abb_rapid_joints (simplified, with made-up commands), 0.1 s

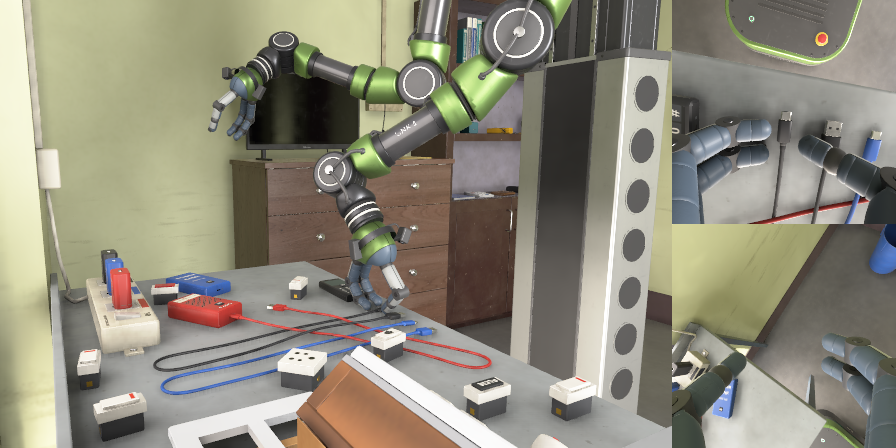R joints 42 1 110 46 -78 91, 507 -487 1031, 43 -26 -86, -73 -66 -16, 67, tips 0 -43 145, 12 41 146, -12 41 146. L joints -37 18 41 -22 -94 -41, 375 32 722, -14 -1 -99, -15 99 1, 22, tips 0 20 130, 12 -18 130, -12 -19 131. Torso joints 758. Base. Camera 796 774 1003, -41 -90 -16, -91 42 0
T_ROB_R: MoveAbsJ [42.4,0.6,110.4,46.0,-77.8,90.7], v10, fine, tool0;
T_ROB_R: g_MoveTo 66.7;
T_ROB_R: Set_thumb [0.0,-42.6,145.3];
T_ROB_R: Set_index [11.5,41.3,146.3];
T_ROB_R: Set_middle [-11.5,41.0,146.2];
T_ROB_L: MoveAbsJ [-37.3,17.6,40.7,-22.0,-93.7,-41.0], v10, fine, tool0;
T_ROB_L: g_MoveTo 21.6;
T_ROB_L: Set_thumb [0.0,20.0,129.9];
T_ROB_L: Set_index [11.5,-18.4,130.1];
T_ROB_L: Set_middle [-11.5,-18.9,130.8];
Set_torso [758.5];
Set_base [0.0,0.0,0.0];

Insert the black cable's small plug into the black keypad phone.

T_ROB_R: MoveAbsJ [42.3,0.7,110.4,46.0,-77.8,90.7], v10, fine, tool0;
T_ROB_R: g_MoveTo 66.9;
T_ROB_R: Set_thumb [0.0,-42.9,145.3];
T_ROB_R: Set_index [11.5,40.9,146.3];
T_ROB_R: Set_middle [-11.5,40.6,146.2];
T_ROB_L: MoveAbsJ [-37.3,17.9,40.1,-22.0,-93.3,-40.9], v30, fine, tool0;
T_ROB_L: g_MoveTo 19.8;
T_ROB_L: Set_thumb [0.0,17.5,129.9];
T_ROB_L: Set_index [11.5,-16.5,130.7];
T_ROB_L: Set_middle [-11.5,-17.2,131.0];
Set_base [0.0,-0.1,0.0];
